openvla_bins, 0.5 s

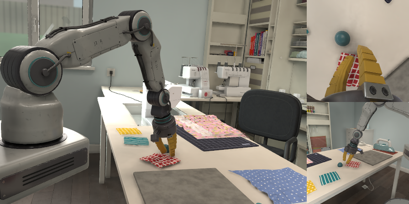R 65 195 1096, 19 87 45, 96 -9 -25, 22. Camera 412, 6 -98 -18

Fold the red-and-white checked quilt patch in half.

127 138 128 128 128 128 31
